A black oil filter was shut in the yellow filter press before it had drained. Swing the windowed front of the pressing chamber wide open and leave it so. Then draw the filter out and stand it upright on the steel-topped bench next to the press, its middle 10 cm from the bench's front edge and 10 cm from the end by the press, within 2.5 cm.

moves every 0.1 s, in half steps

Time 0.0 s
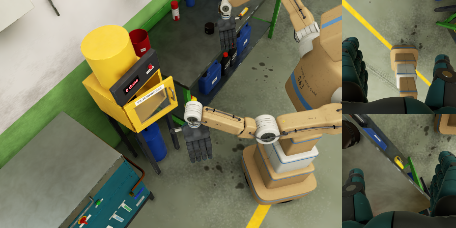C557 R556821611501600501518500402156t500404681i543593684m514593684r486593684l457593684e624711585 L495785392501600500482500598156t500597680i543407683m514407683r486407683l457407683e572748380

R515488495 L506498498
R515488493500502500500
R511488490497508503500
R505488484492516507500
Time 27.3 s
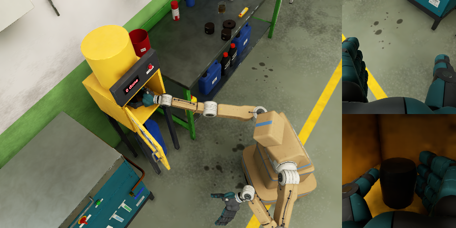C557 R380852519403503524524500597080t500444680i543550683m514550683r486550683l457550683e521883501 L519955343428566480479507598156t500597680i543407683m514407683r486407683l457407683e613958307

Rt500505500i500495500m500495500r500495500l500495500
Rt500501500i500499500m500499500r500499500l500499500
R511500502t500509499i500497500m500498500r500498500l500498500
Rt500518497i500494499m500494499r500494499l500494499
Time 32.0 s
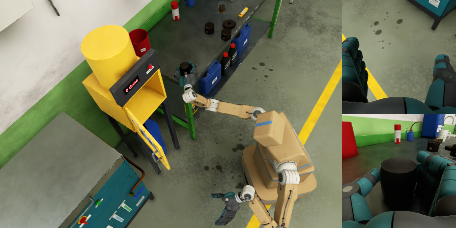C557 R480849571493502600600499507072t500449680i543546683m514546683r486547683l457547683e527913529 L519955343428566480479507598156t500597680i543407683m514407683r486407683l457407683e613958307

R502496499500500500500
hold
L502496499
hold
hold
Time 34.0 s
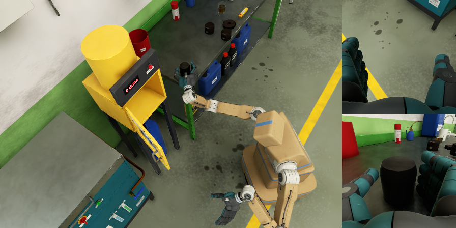C557 R480849568493502600600500507094t500439680i543559684m514559684r486559684l457559684e526913526 L519955343428566480479507598156t500597680i543407683m514407683r486407683l457407683e613958307

R506502424i500512500m500512500r500512500l500512500
R508504411
R509506408
R509506421503500501500
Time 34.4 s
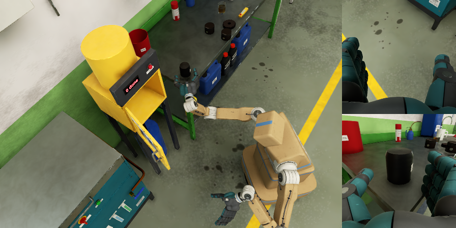C557 R481851550493502600600499507116t500427680i543570684m514570684r486570684l457570684e522917511 L519955343428566480479507597156t500597680i543407683m514407683r486407683l457407683e613958307

R509504440
R507502466
hold
hold
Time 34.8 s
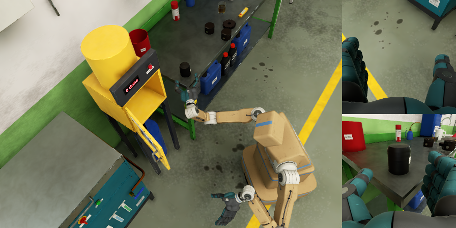C557 R482852542492500600600500508117t500427680i543570684m514570684r486570684l457570684e521919503 L519955343428566480479506598156t500597680i543407683m514407683r486407683l457407683e613958307

hold
hold
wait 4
R502496499
hold
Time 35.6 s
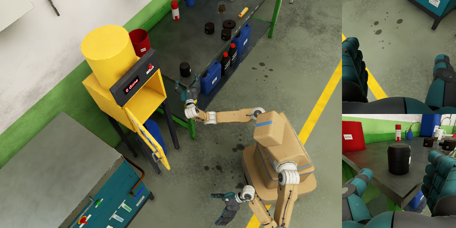C557 R482852542493500600600500507117t500427680i543570684m514570684r486570684l457570684e521919503 L519955343428566480479506598156t500597680i543407683m514407683r486407683l457407683e613958307

R503498501
hold
hold
hold
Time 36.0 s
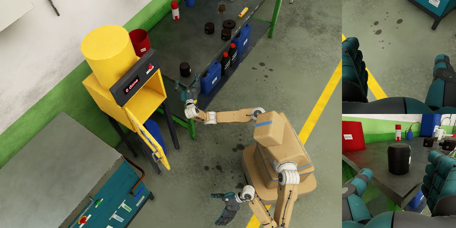C557 R482852542493500600600500507117t500427680i543570684m514570684r486570684l457570684e521919503 L519955343428566480479506598156t500597680i543407683m514407683r486407683l457407683e613958307

hold
hold
hold
hold
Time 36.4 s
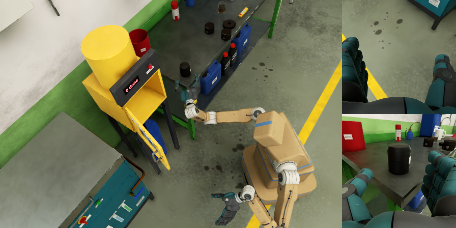C557 R482852542493500600600500507117t500427680i543570684m514570684r486570684l457570684e521919503 L519955343428566480479506598156t500597680i543407683m514407683r486407683l457407683e613958307

done
